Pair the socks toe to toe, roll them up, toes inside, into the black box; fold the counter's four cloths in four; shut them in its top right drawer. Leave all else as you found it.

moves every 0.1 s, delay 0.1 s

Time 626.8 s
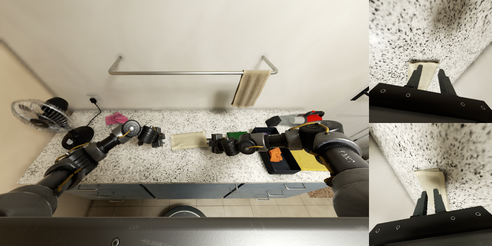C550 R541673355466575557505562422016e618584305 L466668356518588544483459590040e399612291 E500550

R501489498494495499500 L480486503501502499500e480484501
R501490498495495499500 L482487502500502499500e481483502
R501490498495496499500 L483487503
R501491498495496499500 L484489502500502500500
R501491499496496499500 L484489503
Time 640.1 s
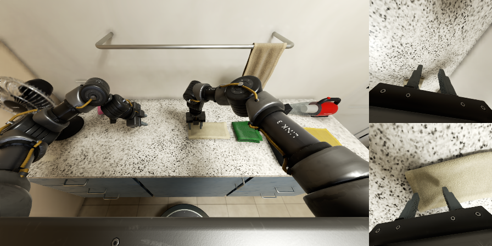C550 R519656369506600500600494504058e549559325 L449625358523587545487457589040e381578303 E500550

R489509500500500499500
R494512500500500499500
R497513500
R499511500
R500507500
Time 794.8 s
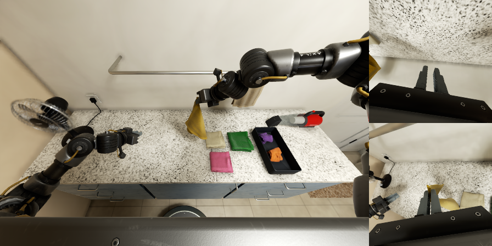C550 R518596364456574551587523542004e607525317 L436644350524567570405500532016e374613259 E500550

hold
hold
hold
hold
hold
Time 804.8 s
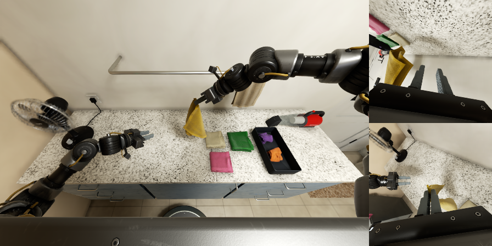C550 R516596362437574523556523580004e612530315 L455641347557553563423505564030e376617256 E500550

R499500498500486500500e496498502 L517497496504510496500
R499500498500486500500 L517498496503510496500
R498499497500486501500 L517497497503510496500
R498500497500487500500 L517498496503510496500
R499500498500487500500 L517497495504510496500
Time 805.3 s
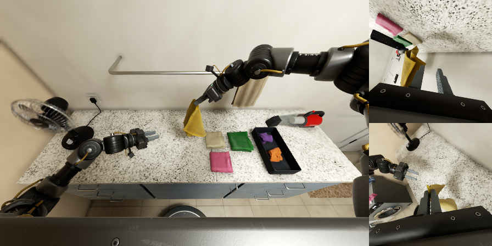C550 R515596361433574506534523591004e610530316 L464640346571545555437506577030e379619258 E500550

R500500498500487500500 L516497496504509496500
R500500497500487500500 L515497496503509496500
R499500497500488500500 L515497496503509497500
R499500498500488500500 L514498496503509497500
R500500498500489500500 L513498496503508497500
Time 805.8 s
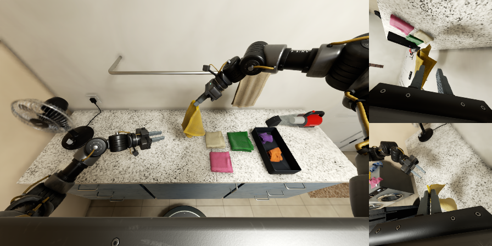C550 R514597359433574491512523597004e605529318 L473638343582536544451504587030e381620261 E500550

R499499498500489500500 L513497497503508497500
R500499498500490500500 L512498497502507497500
R500500498500490500500 L512498496502507497500
R500500498500491500500 L511498496502507498500
R500500498500491500500 L510498497502506498500
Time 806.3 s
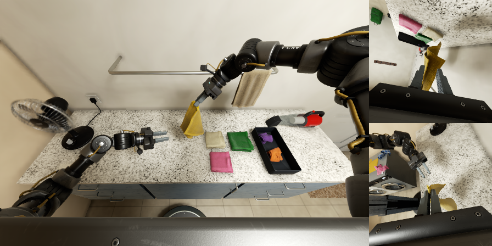C550 R514596358436574478493523597004e599527320 L479637342589530534464502593030e385620265 E500550

R500500498500491500500 L510499497502506498500
R500500498500492500500 L510499497502506498500
R500499499500495500500
L501499500501501499500
L500499500
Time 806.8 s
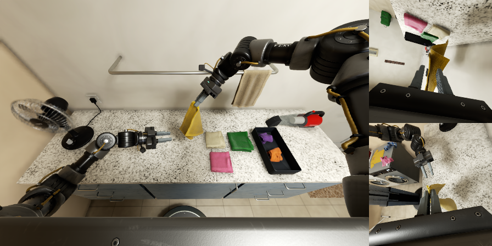C550 R514596358439574471481523596004e593526322 L484637341593526527472500596030e387620269 E500550

R500500499 L500499499500500500500
hold
L500500500
hold
hold
hold
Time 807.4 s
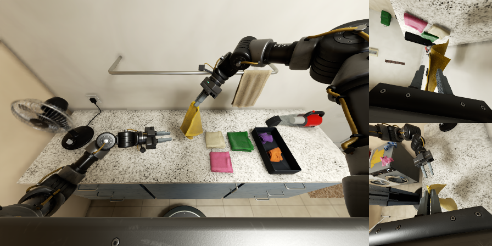C550 R514596358439574471482523596004e593526322 L483637341593526527472500596030e387620269 E500550

hold
hold
hold
hold
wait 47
L507500501
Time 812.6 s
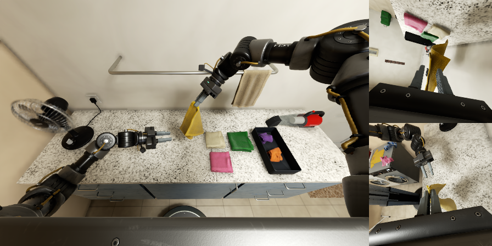C550 R514596358439574471482523596004e593526322 L484637341593526527472500596030e387620269 E500550

L513500502
L518500502
L520499502
L521499502
L522500503
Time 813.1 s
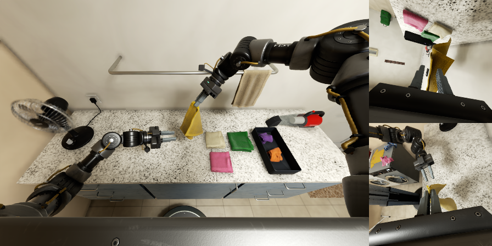C550 R514596358439574471482523596004e593526322 L490637342593526527472500596030e392622271 E500550

L523502504
L523503504
L521504504
L518505505
L516505505
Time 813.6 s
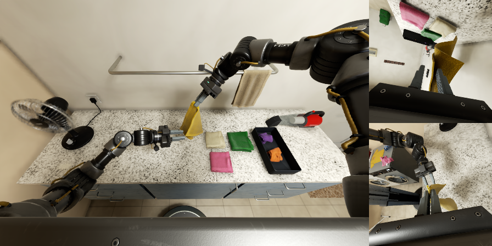C550 R514596358439574471482523596004e593526322 L502638344593526527473500596030e401625276 E500550

L514503504
L508501502
L503501500
hold
hold
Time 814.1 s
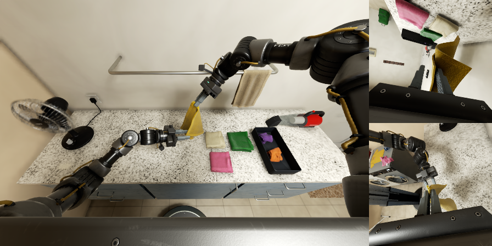C550 R514596358439574471482523596004e593526322 L508639346593526527472500596030e406626278 E500550

hold
hold
hold
hold
hold
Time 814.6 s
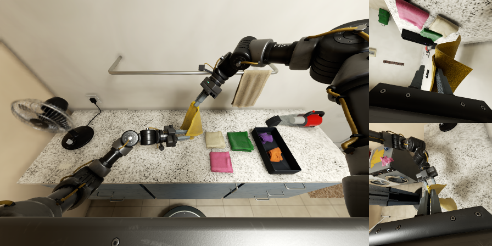C550 R514596358439574471482523596004e593526322 L508640345593526527472500596030e406626278 E500550

hold
hold
hold
hold
hold
hold
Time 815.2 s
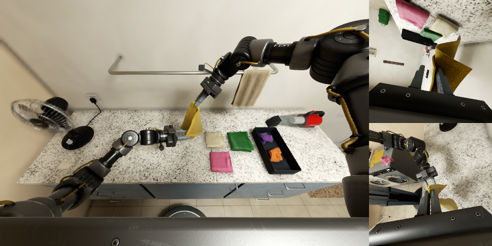C550 R514596358439574471482523596004e593526322 L508640345593526527472500596030e406626278 E500550

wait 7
L500500501500500500492
L501500502
L502500502
L502500502500500500492
L501500502
L501500502500500500494
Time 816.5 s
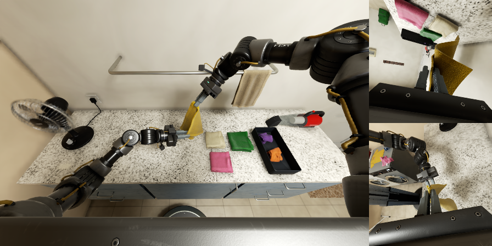C550 R514596358439574471482523596004e593526322 L508640346593526527472500596014e406626278 E500550

hold
L500500500500500500497
hold
hold
hold
